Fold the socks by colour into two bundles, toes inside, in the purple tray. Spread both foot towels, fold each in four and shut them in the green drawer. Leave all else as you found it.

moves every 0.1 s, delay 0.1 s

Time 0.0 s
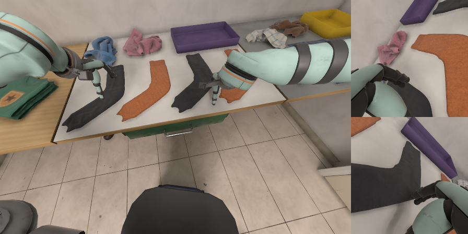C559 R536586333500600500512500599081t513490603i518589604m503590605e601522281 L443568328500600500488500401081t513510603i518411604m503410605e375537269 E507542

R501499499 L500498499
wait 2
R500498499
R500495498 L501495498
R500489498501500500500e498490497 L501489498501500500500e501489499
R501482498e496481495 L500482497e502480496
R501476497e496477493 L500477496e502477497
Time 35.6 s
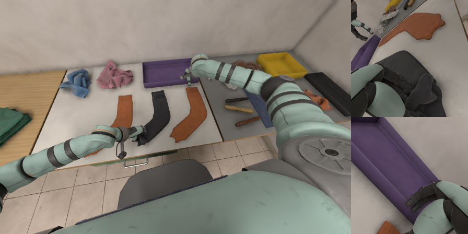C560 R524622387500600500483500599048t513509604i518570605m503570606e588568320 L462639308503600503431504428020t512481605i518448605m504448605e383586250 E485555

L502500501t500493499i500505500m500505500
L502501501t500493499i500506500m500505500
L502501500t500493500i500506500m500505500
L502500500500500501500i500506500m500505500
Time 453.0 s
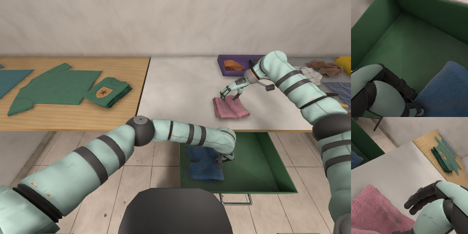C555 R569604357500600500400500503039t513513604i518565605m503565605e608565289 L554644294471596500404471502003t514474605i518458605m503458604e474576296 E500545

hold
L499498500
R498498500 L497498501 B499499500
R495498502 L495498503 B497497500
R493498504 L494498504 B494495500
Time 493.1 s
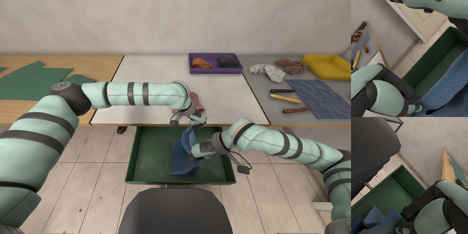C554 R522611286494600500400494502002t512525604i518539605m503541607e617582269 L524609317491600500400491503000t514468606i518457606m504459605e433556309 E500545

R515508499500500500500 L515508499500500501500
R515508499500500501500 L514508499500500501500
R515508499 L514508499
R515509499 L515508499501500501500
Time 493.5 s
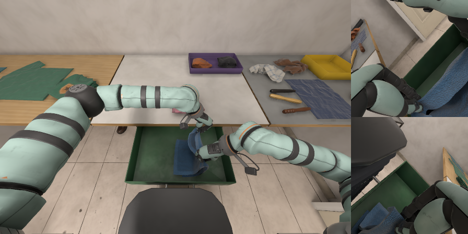C554 R529615286493600500400493502002t512525604i518540605m503541607e622580261 L531613317490599500401490503000t514468606i518457606m504459605e441558310 E500545

R515509499500500500500 L515508499
R516508500500500501500 L516508499
R516508499 L516508499500500500500
R516508499501500501500e507497482 L516508499500500501500
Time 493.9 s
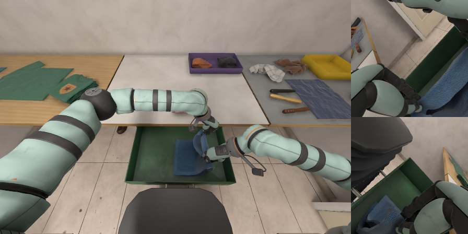C554 R536620286491600499400491502002t512526604i518540605m503541607e627577253 L539618317488599500401488503000t514468606i518457606m504459605e449561309 E500545

R516509499 L516508499
R516509499 L515508499
R515508499500500500500 L514508499501500500500
R514508499 L514508499
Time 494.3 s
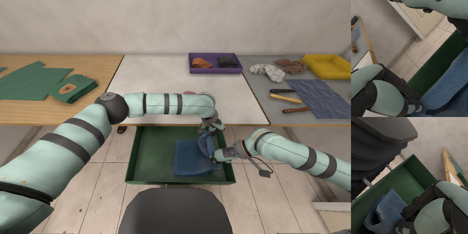C554 R544624286490600500401490502002t512526604i518540605m503541607e630575246 L546622317487599500401487503000t514468606i518457606m504459605e458564307 E500545

R514509499500500500500 L514508499
R513509499 L513509499
R511509498500500500500 L513509498500500500500
R510509498 L512509498
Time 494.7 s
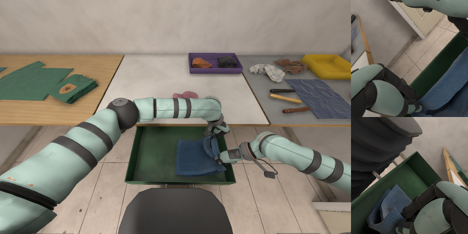C554 R550629286490599500401490502002t512526604i518540605m503541607e631574241 L552627317487599500401487503000t514468606i518457606m504459605e465567304 E500545

R509509498 L510509498
R508508499 L508508498
R504504499 L504504499
hold
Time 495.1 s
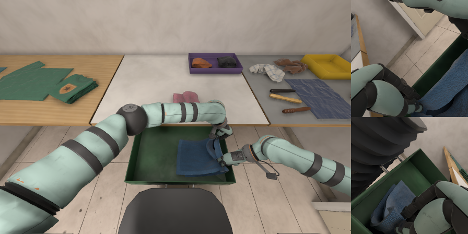C554 R553632286490599500401490502002t512526604i518540605m503541607e631573239 L556631317487599500401487503000t514468606i518457606m504459605e470569301 E500545

hold
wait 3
R499498499
hold
hold
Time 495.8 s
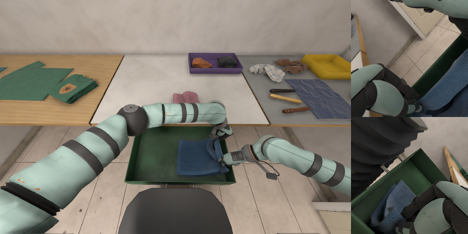C554 R553632286490599500401490502002t512526604i518540605m503541607e631573239 L556631317487599500401487503000t514468606i518457606m504459605e470569301 E500545

R501496499
R503493499 L499497499
R505492499 L500497499
R506491500 L501497499
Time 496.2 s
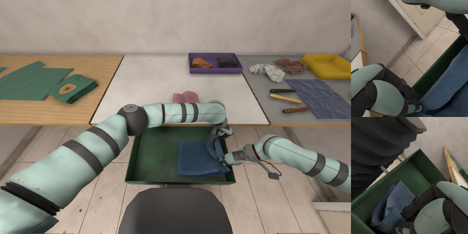C554 R555630286490599500401490502002t512526604i518540605m503541607e632571238 L556630317487599500401487503000t514468606i518457606m504459605e470569301 E500545

R506491500 L501497499
R506491499 L500496499
R505491499 L500496499e504493501
R504493499 L500497499e505492501
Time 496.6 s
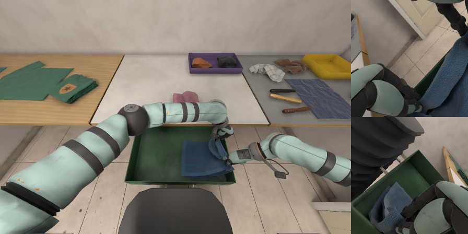C554 R558627286490599500401490502002t512526604i518540605m503541607e634566237 L557630317487599500401487503000t514468606i518457606m504459605e471567301 E500545

R502496499
R500497499
hold
hold
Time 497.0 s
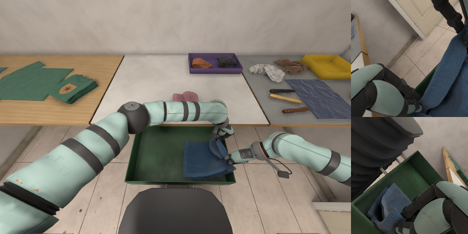C554 R559626286490599500401490502002t512526604i518540605m503541607e634565237 L557630317487599500401487503000t514468606i518457606m504459605e471566302 E500545

R493494499 L493492499
R486489499 L487486499
R481486499500500499500 L483483500500500499500
R479484500 L482482500500500498500
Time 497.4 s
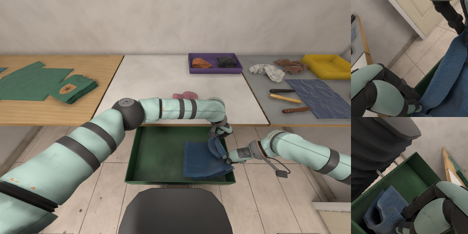C554 R554623286490600500400490502002t512526604i518540605m503541607e633566241 L553625317487599501401487503000t514468606i518457606m504459605e465564305 E500545

R478483500500500499500 L481480499500500498500
R478482499500500498500 L480479499500500498500
R477481499 L479478499499500498500
R476481499500500499500 L478478499499500498500
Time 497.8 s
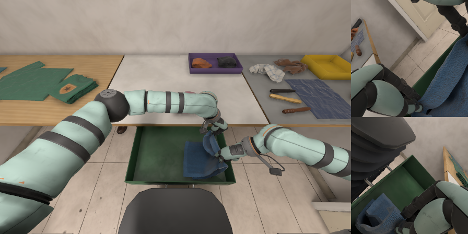C554 R544616286493600500400493502002t512526604i518540605m503541607e631568249 L545616317491600501400491503000t514468606i518457606m504459605e454559309 E500545

R477482499500500499500 L479479499500500498500
R478482500500500499500 L479480500500500498500
R478482499500500498500e486513525 L480480500
R478482498499499498500e473544518 L481481499499500498500
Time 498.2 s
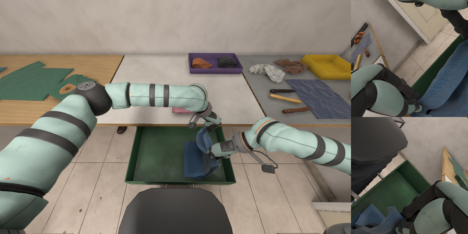C554 R535608286496600500400496502002t512525604i518539605m503541607e627572260 L536608318494600501400494503000t514468605i518457606m504459605e443555310 E500545

R480481498499499499500e449584505 L482482499
R484482498500500499500e422597499 L482482499500500498500
R485482499500501498500e404581501 L482481499500500498500
R482481501501501498500e420543512 L480481499500500498500
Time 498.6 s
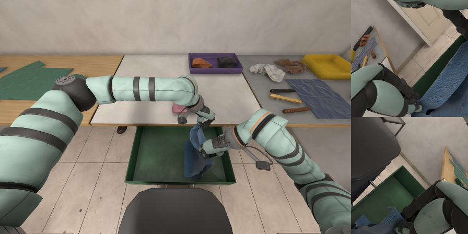C554 R527600286497600498400497502002t512525604i518539605m503541607e596608262 L528600317497600500400497503000t514468605i518457606m504459605e434551310 E500545

R480481501e460505524 L480482499500500498500
R481483499501500498500e489486531 L480484499
R482486499500500498500e495483529 L481486500500500499500
R482488499e490487522 L481488500
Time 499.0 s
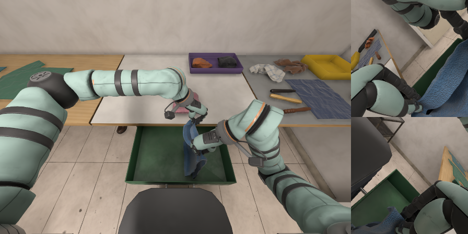C554 R519593287500600500400500503002t512525604i518539604m503541607e586606274 L520593318500600501400500503000t514468605i518457606m504459605e425547309 E500545

R480491498e484493517 L479492499
R477494498e481497513 L477494498
R475495499e478498511 L476495499
R474496499e476498509 L475495500
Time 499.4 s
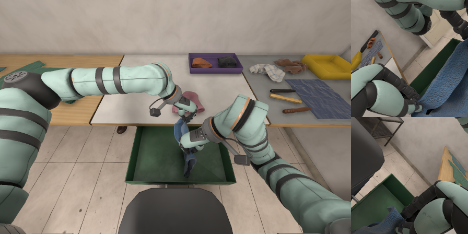C554 R510591287500600499400500502002t512525604i518539604m503541607e578603281 L510591318500600501400500502000t514468605i518457606m504459605e415546306 E500545

R474496498e475499508 L474496499
R474496498e474499507 L473496499
R481497498e481499504 L480496499
R492498499e491500500 L492498499
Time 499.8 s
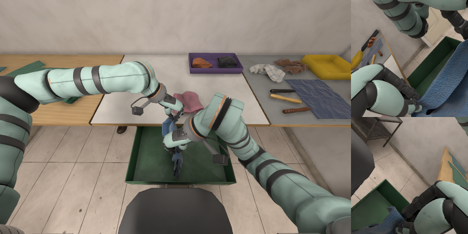C554 R499590286500600499400500502002t512525604i518539604m503541607e568602284 L499590318500600501400500503000t514468605i518457606m504459605e406545301 E500545

hold
hold
hold
hold
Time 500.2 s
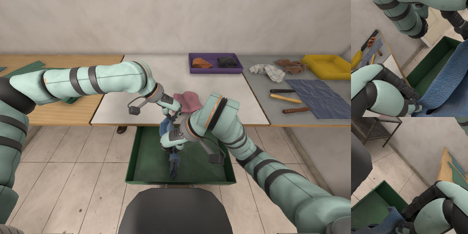C554 R499590287500600499400500503002t512525604i518539604m503541607e567602284 L499590318500600500400500503000t514468605i518457606m504459605e406545301 E500545

hold
R501499499 L501498499
hold
hold
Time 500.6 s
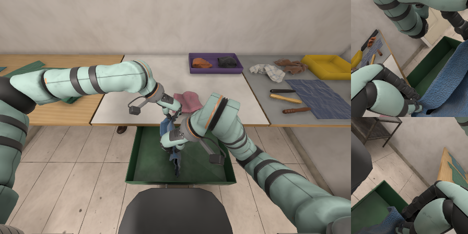C554 R499590287500600500400500503002t512525604i518539604m503541607e568602284 L499590318500600500400500503000t514468605i518457606m504459605e406545301 E500545

hold
hold
L500499499
R498498498 L497499499
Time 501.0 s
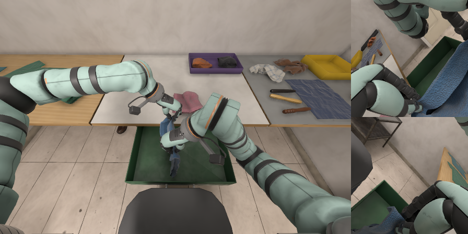C554 R499590287500600500400500503002t512525604i518539604m503541607e568602284 L499590318500600500400500503000t514468605i518457606m504459605e406545301 E500545

R488497498 L488498499
R480497499e486494507 L481497500
R480497499e489491509 L480497499
R484497499e493491508 L483497499
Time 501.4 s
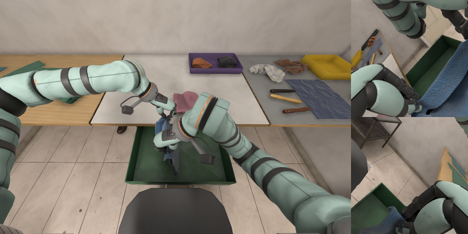C554 R492590287500600499400500502002t512525604i518539604m503541607e563600287 L492589318500600501400500503000t514468605i518457606m504459605e400545298 E500545

R489498499e496493506 L489497499
R494499499e499496504 L495499499
R499502499e503499501 L499502499
R502505499e506502497 L501505499
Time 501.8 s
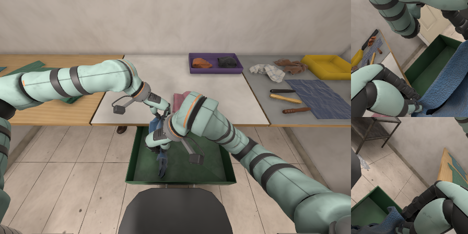C554 R489590287500600500400500503002t512525604i518539604m503541607e563597289 L489590318500600501400500503000t514468605i518457606m504459605e398545296 E500545

R502509498e507506494 L502509499
R503511498e507508492 L503511499
R504510499e505509491 L503510499
R504508499 L504508500
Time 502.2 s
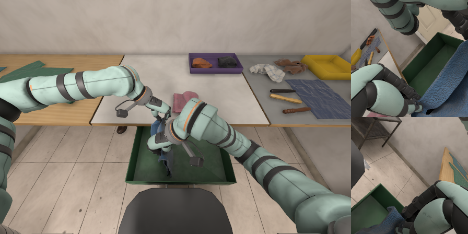C554 R490595287500600500400500503002t512525604i518539604m503541607e566600286 L490594318500600500400500503000t514468605i518457606m504459605e398548296 E500545

R505506499 L506506499
R508504499 L509504499
R512503499 L512503499
R515502499 L515502499500500501500
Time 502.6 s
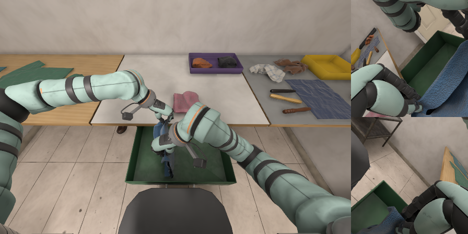C554 R493598287499600500400499502002t512525604i518539604m503541607e569603283 L493597318500600500400500503000t514468605i518457606m504459605e401550298 E500545

R518502499500500501500 L517502499
R519502499e516507487 L519501499
R519502498i496474482e515506487 L520501499500500501500
R519501499500500501500e517504489 L519501498
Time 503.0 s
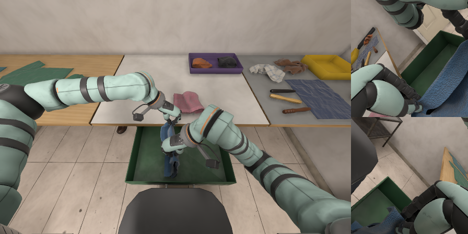C554 R501599287498600500400498502002t512525604i518539604m503541607e576605278 L501599318498600500400498503000t514468605i518457606m504459605e409551302 E500545

R519501499e517504490 L518501499
R518501499e516503490 L517501499501500501500
R515501499500500500500e513502490 L515501499
R511500499e510502492 L512500498
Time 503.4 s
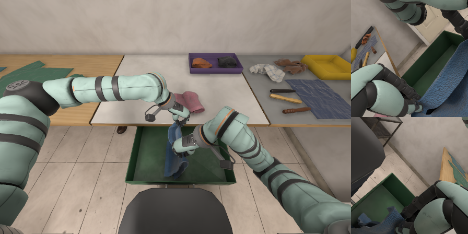C554 R508600287497600500400497502002t512525604i518539604m503541607e583607273 L509600318497600500400497503000t514468605i518457606m504459605e416551306 E500545

R506500498e506501496
Re502500499 L501498499
hold
hold
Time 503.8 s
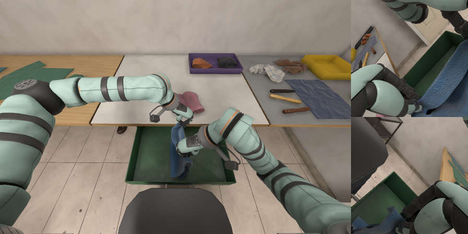C554 R510601287497600500400497503002t512525604i518539604m503541607e585607272 L510600318497600500400497503000t514468605i518457606m504459605e417551306 E500545

R499498499 L500499499
hold
hold
hold
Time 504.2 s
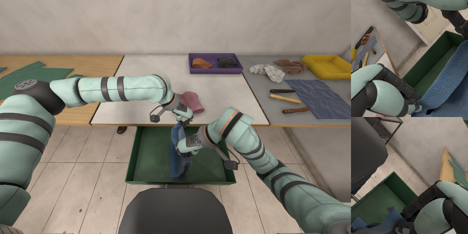C554 R510601287497600499400497503002t512525604i518539604m503541607e584607273 L510600318497600500400497503000t514468605i518457606m504459605e417551306 E500545

hold
hold
hold
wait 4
R502493499 L502493499
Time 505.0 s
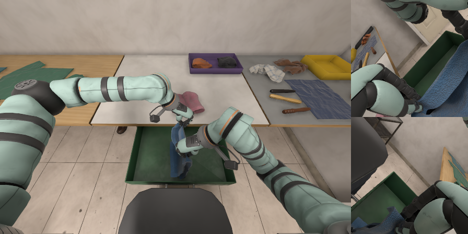C554 R510601287497600500400497503002t512525604i518539604m503541607e584607273 L510600318497600500400497503000t514468605i518457606m504459605e417551306 E500545

R505487499 L504487499500500499500
R507483500500500499500 L506483499
R507481500500500498500 L507482500500500499500
R507481499 L507482500
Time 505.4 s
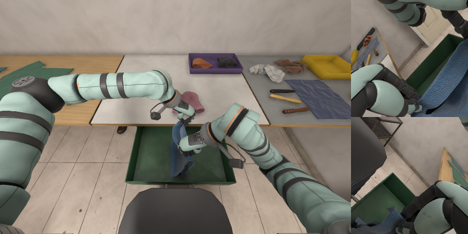C554 R512595287498600500400498502002t512525604i518539604m503541607e588600279 L512595318498600500400498503000t514468605i518457606m504459605e419548307 E500545

R506483499500500499500 L506484499500500498500
R504487499e503489510 L505487499
R502491499e501494506 L503491499
R500495499e499497503 L499496499
